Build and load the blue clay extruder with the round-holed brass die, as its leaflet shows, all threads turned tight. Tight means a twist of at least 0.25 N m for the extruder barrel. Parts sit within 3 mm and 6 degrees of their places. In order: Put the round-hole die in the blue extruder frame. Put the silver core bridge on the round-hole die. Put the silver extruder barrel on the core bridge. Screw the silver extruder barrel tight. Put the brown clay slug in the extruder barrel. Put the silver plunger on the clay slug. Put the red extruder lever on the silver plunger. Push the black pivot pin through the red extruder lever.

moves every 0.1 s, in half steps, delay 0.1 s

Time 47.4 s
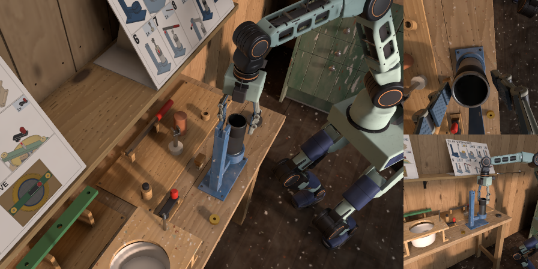C550 R535703428500600500599500488073e611629472

R500500500500384500500
R500502500500382500500
R501500498500384500500
R500500500500384500500
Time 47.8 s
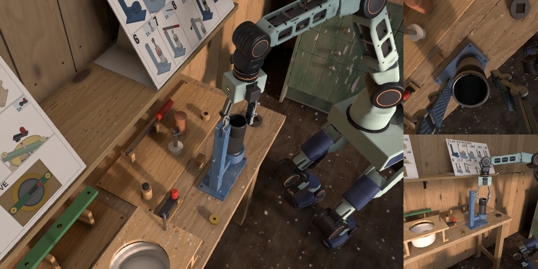C550 R535703428500600500573500569073e609630475

R500500500500390500500
R500500500500418500500
R500500500499452502479
R500500500500478500500
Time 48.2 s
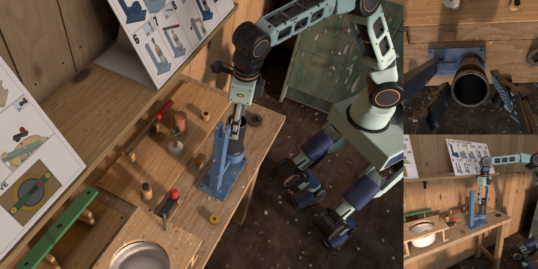C550 R535703428500600500520500598070e608631478

R500500500500494500500
hold
hold
hold
R500500500500508500495
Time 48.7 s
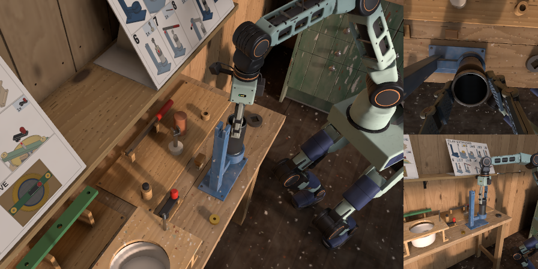C550 R535703428500600500517500599056e608631478

R500500500500548500500
R500500500500592500500
R500502500500614500500e508494488
R499502502500618500500
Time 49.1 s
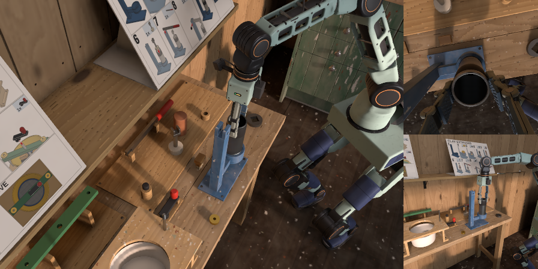C550 R535703428500600500559500581056e609630475

R501502503500618500500
R501502503500618500500
R501502503501618498500
R502500501501618498500
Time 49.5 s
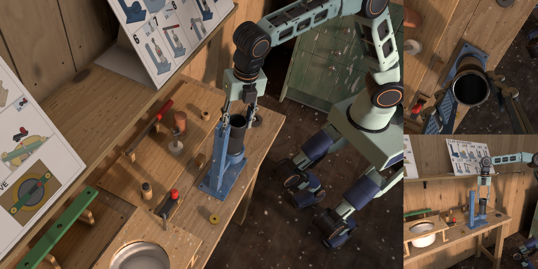C550 R534703428500600499600500506056e611629472

R502502501501618498500
R502502501501616498500
R502502501501618498500
R502502501500618500500
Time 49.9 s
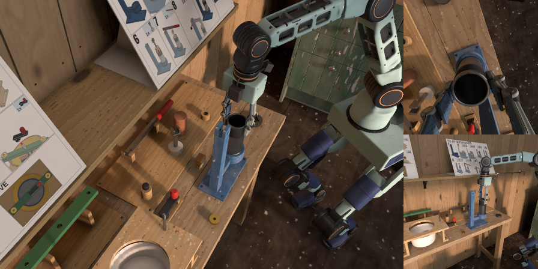C550 R534703428500600500568500427056e613628468

R502502501500616500500
R502502501501618498500
R502502501499618497500
R502502501500616500500
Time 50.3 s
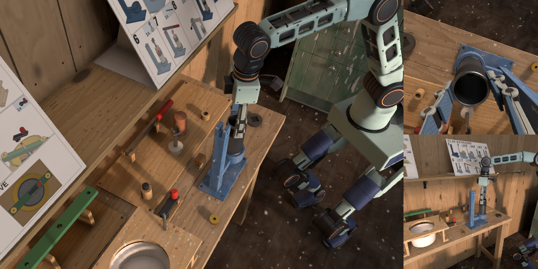C550 R534703428500600500487500401056e614628464

R502502501500616500500e504498493
R502502501500618500500
R502502501500616500500
R502502501501616498500
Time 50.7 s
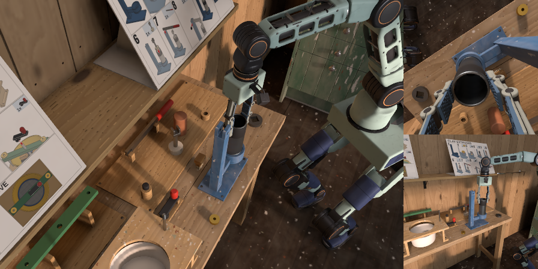C550 R534703428500600500415500447056e616627462

R502502501501618498500
R502502501501612498500
R500502500500582500500
R500500500500548500517
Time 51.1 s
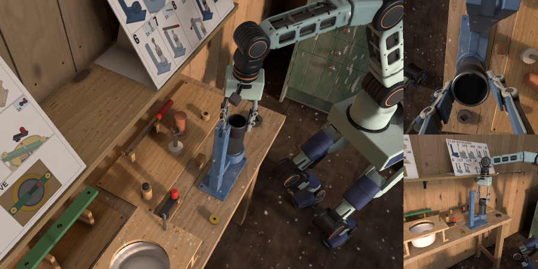C550 R535703428500600500404500526056e617627459

R500500500500522500500
hold
hold
hold
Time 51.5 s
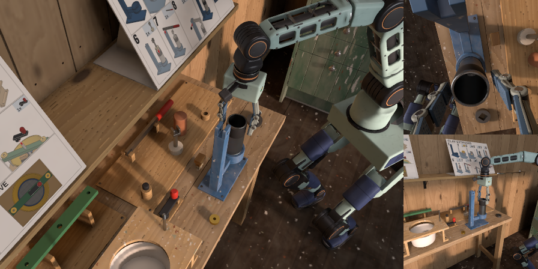C550 R535703428500600500409500540073e617627459

R500500500
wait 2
R500500500500452500500
R500500500500402500500
R500500500500384500500
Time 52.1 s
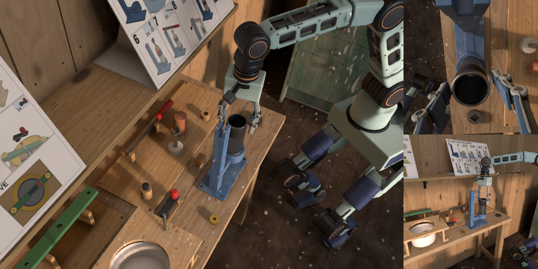C550 R535703428500600500400500506073e617627460

R500500500500384500500
R500500500500384500500
R500500500500382500500
R500500500500382500500e491502521
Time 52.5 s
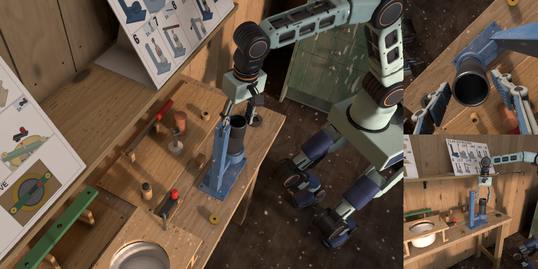C550 R535703428500600500431500427073e615627463

R500500500500382500500
R499500502500382500500
R500500500500382500500
R500502500500384500500
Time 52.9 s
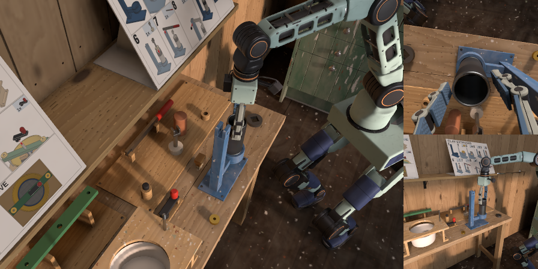C550 R535703428500600500512500401073e614628466

R500502500500382500500
R500500500500382500500
R500500500500384500500
R500500500500384500500
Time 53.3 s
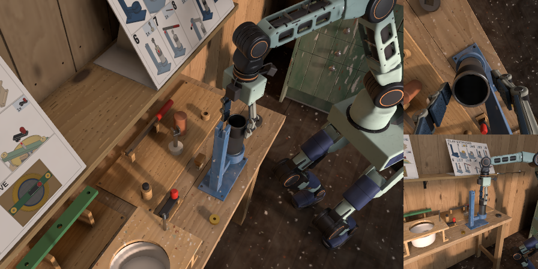C550 R535703428500600500585500447073e612628469

R500500500500384500500
R501500498500384500500
R500500500500384500500e490506522
R500500500500382500500
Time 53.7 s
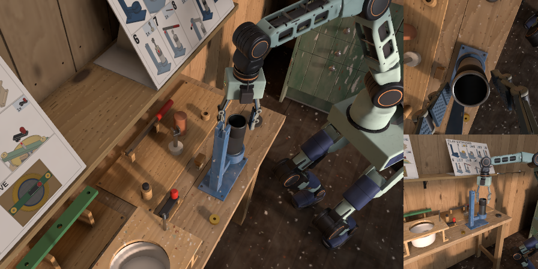C550 R535703428500600500595500531073e610629473

R499500502500384500500
R501500498500382500500
R500500500500390500500
R500500500498418499500
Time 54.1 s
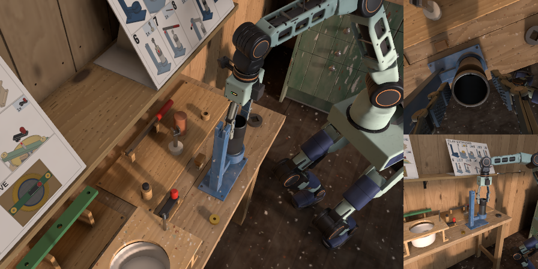C550 R535703428500600500547500588073e608630476

R500500500498452499472
R500500500500478500500
hold
hold
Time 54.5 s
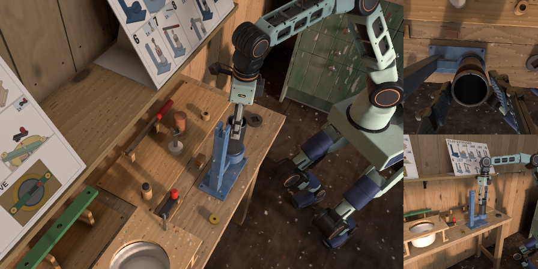C550 R535703428500600500517500599057e607631478

hold
hold
R500500500500508500500
R500502500500544500500
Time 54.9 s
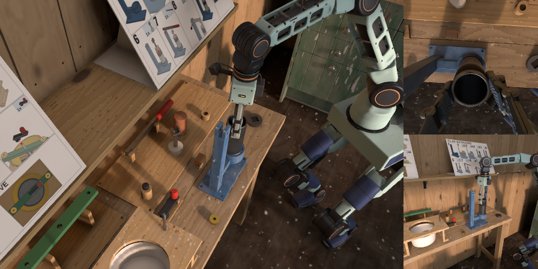C550 R535703428500600500519500598056e607631478

R500502500500584500500
R500502500500602500500
R502502501500606500500
R502502501500606500500
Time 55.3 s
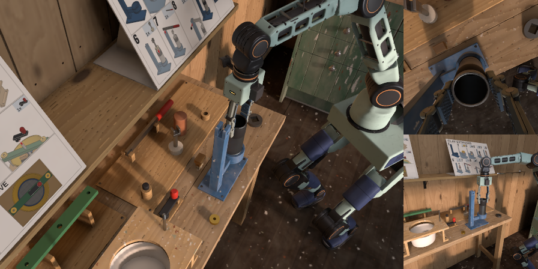C550 R535703428500600500571500570056e609630475

R502502501500606500500e507496490
R502502501500608500500
R502502501501606498500
R502502501501606498500
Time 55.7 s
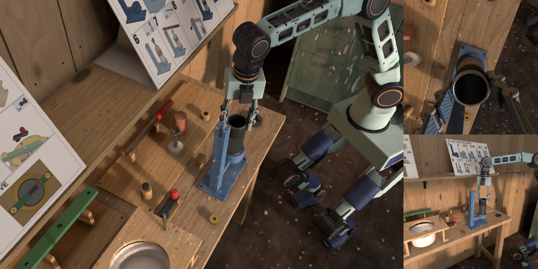C550 R534703428500600500599500488056e611629471

R502502501501608498500
R502502501501608498500
R502502501501608498500
R502502501501606498500
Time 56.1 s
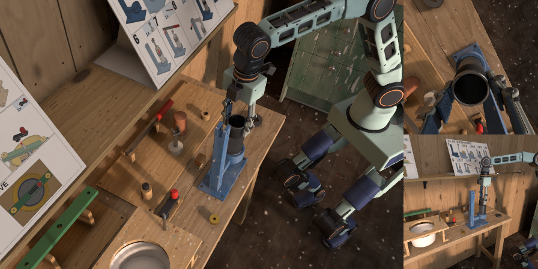C550 R534703428499600500560500420056e613628468

R502502501499606497500
R502502501499606497500
R502502501499606497500
R502502501498604499500
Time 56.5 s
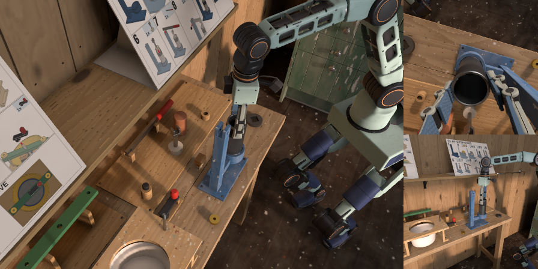C550 R534703428500600500485500401056e614628465

R502502501500606500500
R503502499500606500500
R503502499500606500500e503498495
R503502499500600500500
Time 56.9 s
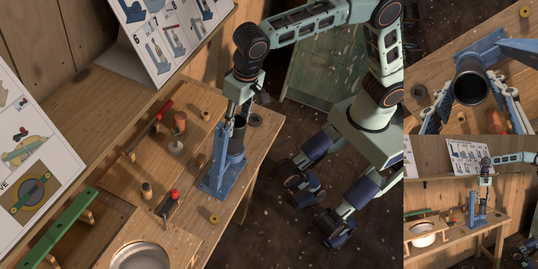C550 R534704428500600500419500441056e615628462

R503502499500594500500
R503502499500586500500
R502502501500580500500
R502500501497570501500
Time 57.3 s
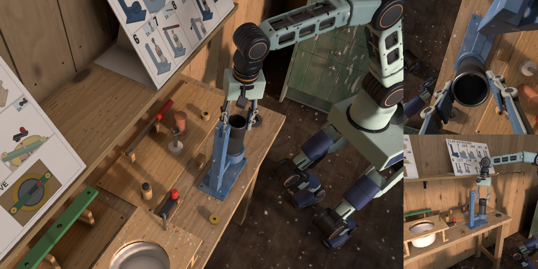C550 R534704428499600500400499500056e616627461

R502500501499564497500
R502500501501552498500
R500500500501540498500
R502500501501522503500
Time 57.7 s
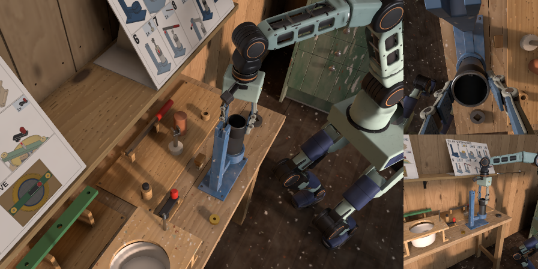C550 R534704428501600500406501534056e616628459

hold
hold
R500500500500506500522
hold
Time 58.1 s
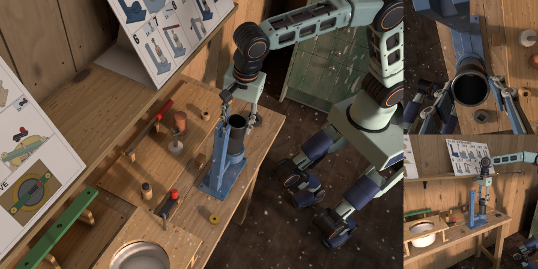C550 R535704428500600500408500538055e617627459

hold
hold
hold
hold
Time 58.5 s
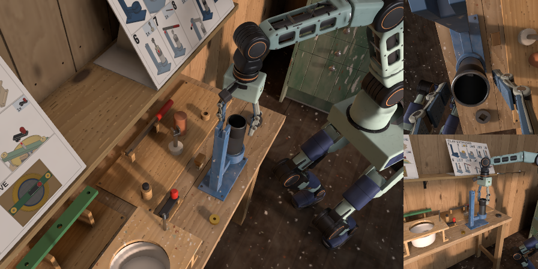C550 R535704428500600500409500541078e617627459

R500496500500496500500
R500486500500482500500
R500472500500466500500
R500456500502446501500
R498446503501430503491
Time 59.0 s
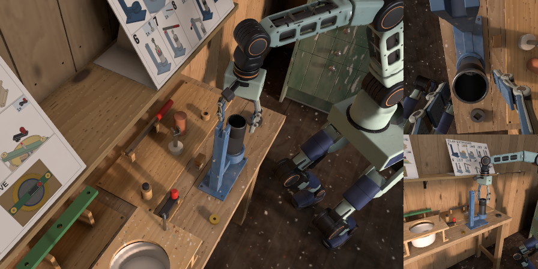C550 R535700428500600500403500523078e617627460

R494456517501428510500
R488472530500432519500
R483486537499434523500
R479496539502436523500
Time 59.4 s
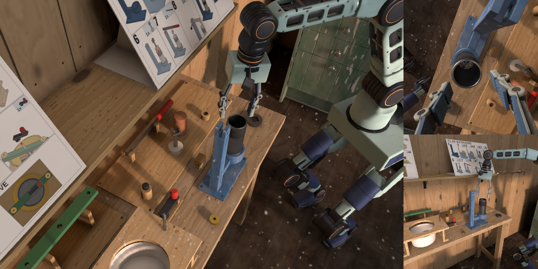C550 R533692432493600499403492477069e621625463

R473508542505436525500
R467518543509438527500
R461532546511438526500
R452546548513438528500
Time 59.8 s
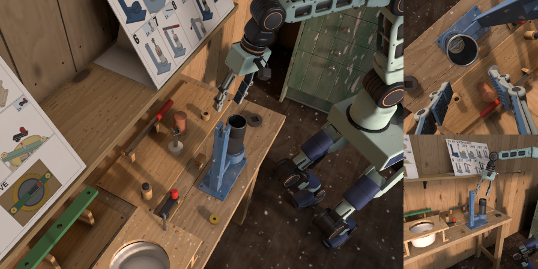C550 R526694442474596494432477431069e629621470

R445556548518438528500
R443560547519440529500
R438562541521442530500
R434562539524444530500
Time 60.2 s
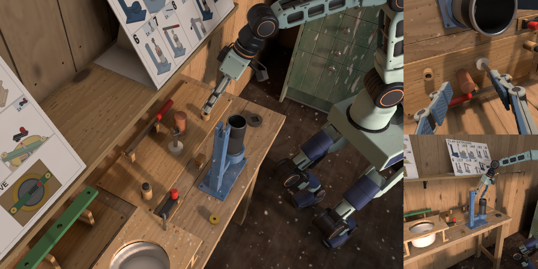C550 R514706452458590490475478406069e627621474

R436560532525448528500
R439556527525452528500
R451544521521462523500
R467528514514476516500
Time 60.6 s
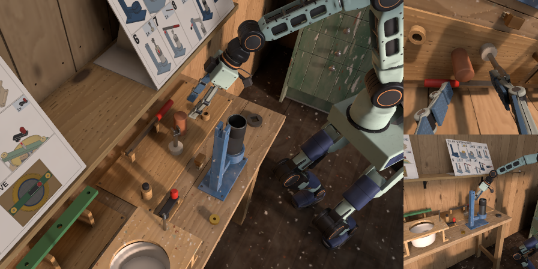C550 R501718459445582487515495401069e618625478

R484514506506488509500
hold
hold
hold
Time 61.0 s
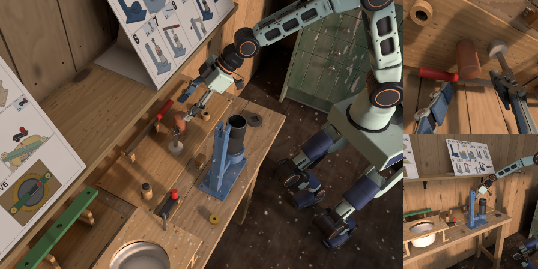C550 R498721460442580486524500403069e617626480

R492514497
R483528494
R480532494
R486526496
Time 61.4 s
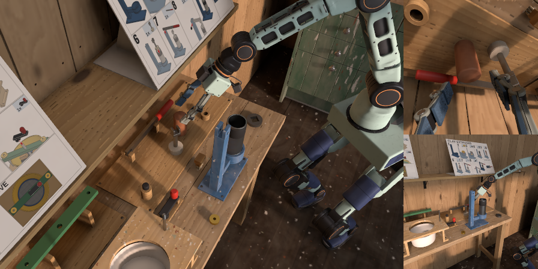C550 R495726459442580486524500403069e613628479

R494514498500500500500
hold
hold
R500498500500500500470
hold
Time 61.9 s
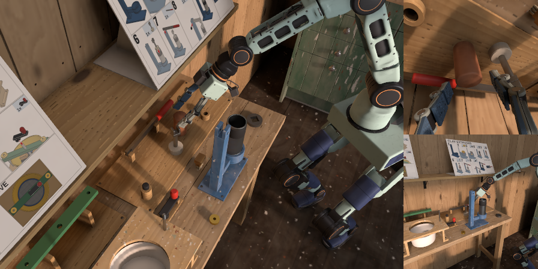C550 R494727458442580486524500403068e611629479

hold
hold
hold
hold
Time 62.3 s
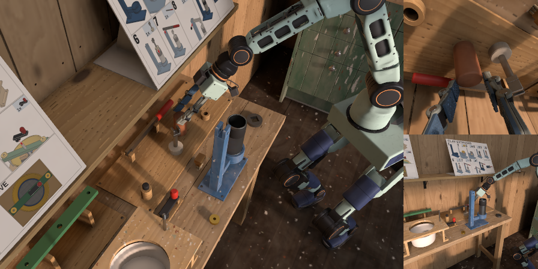C550 R494727458442580486524500403044e611629479

hold
hold
R503482499
R508462498500498500500
R527442491500492500500
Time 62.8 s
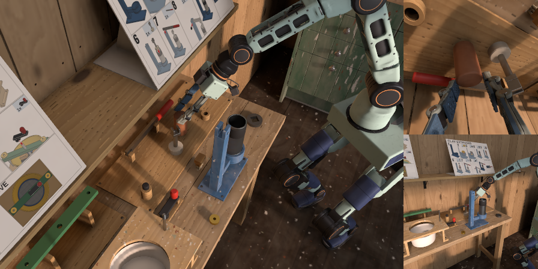C550 R495724458442580486524500403044e613627479

R551436483501486498500
R567434477502480497500
R574434474502476497500
R570432474502476497500
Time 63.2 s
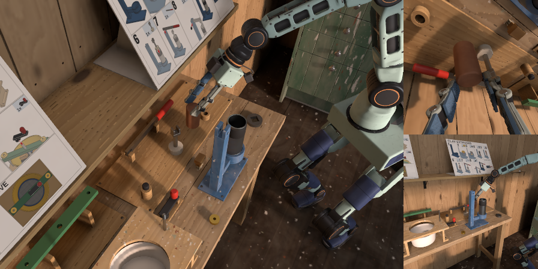C550 R508710454446581479537501407044e627621480

R565426470499476497500
R555420471499474497500
R545416472499472497500
R534410470501472498500
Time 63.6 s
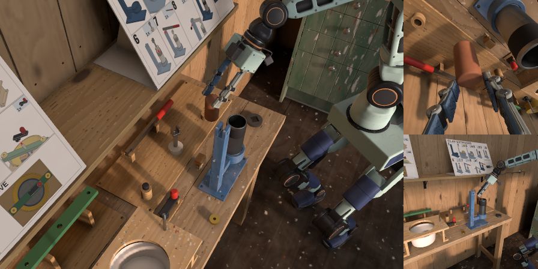C550 R520693448452582470554500416044e640618478

R523406468500470500500
R521410461497464501500
R525424454497460501500
R539454444496458502500
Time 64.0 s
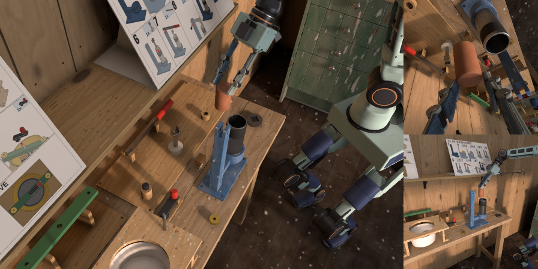C550 R526675440462582458573500432044e640618478

R548486441495458504500
R542504453495466504500
R531510470496478502500
R516508486497490501500
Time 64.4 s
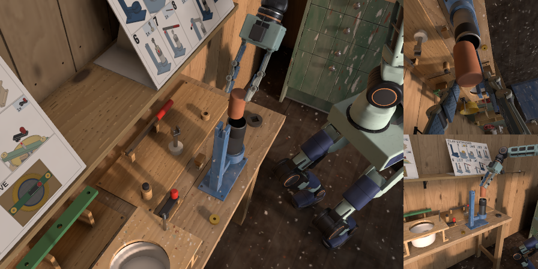C550 R535674430471580448588500452044e642617477

R505502496500496500500
hold
hold
R498510496498500499500
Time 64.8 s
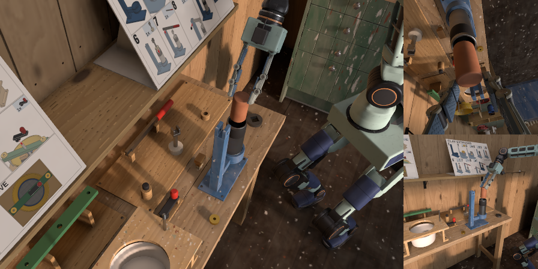C550 R535675430472580447588500453044e642617477

R496520495
R497522498
R500520500
R502530501
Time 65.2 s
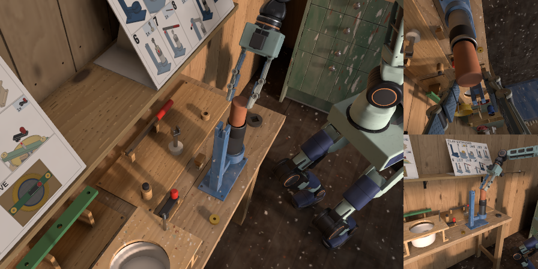C550 R535679429472580447588499453044e641618478

R499544502
R499554502
R500556500
R502546501501502498500
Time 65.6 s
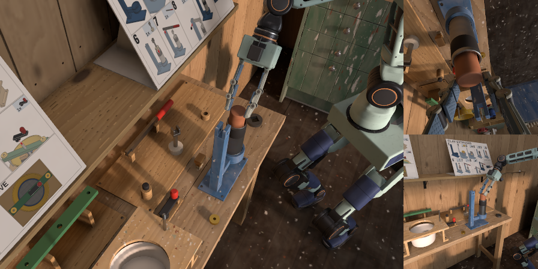C550 R534690429472580446588499453044e640618478

R502534501501500498519
R500518500500500500500
hold
hold
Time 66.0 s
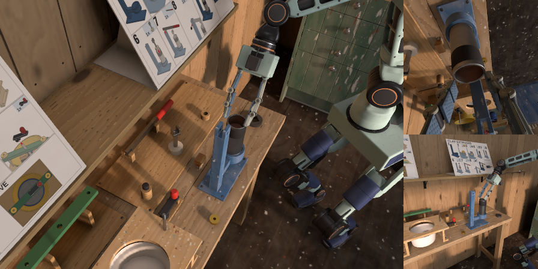C550 R535695429472580447588499453063e638618478

hold
hold
hold
hold
R503480507
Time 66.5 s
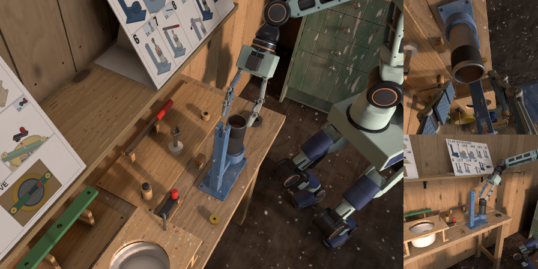C550 R535695429472580447588499453063e638618478

R503462521500504500483
R490466548500514500500
R472486572499526502500
R456514583498534503500
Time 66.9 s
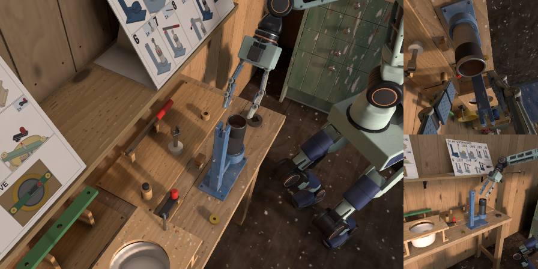C550 R533689436468580449585499447051e642617478

R448538576498536503500
R437560550498534503500e469508523
R429570521498530503500
R424572496498526503500
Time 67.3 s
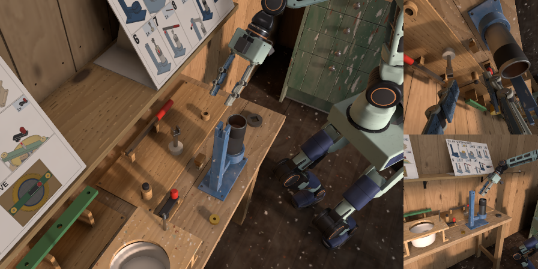C550 R521698449455578457569500427046e635619483

R420568479499520504500
R422564473498518506500
R428556472497516505500
R445544474498512503500
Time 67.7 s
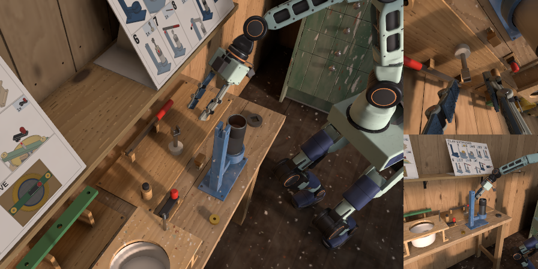C550 R506711447448577462558500419046e623623484

R462528482501508503500
R482512488501504503500
R493504496
hold
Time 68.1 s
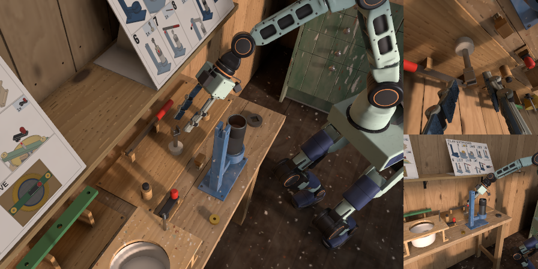C550 R497718443444575465553500415046e614627483

hold
R493510496
R485520490
R479530489
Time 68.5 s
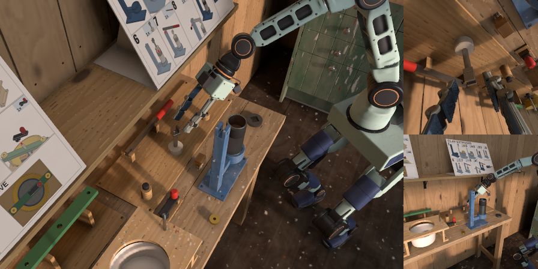C550 R496719442444575465553500415046e612629483

R479530489
R482524491
R488516492
R493508496
